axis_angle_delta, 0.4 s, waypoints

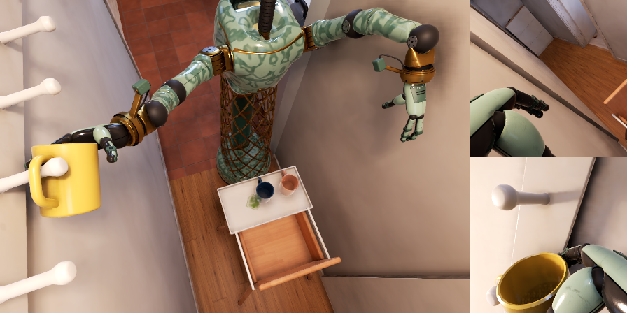R 505 -495 1601, 83 -11 55, -15 -99 3, 81, tips 12 -15 101, 18 94 101, 4 94 103. L 502 185 1374, 0 0 -100, -100 0 0, 81, tips 13 10 103, 18 -89 104, 3 -90 105. Camera 717 -322 1974, -37 13 -92, 30 95 2

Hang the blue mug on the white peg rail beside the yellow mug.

right position: -4.6 1.4 -5.4; thumb: 0.0 0.0 0.0; index: 0.0 -0.1 0.1; middle: 0.0 0.0 0.0
left position: -0.1 -0.1 0.0
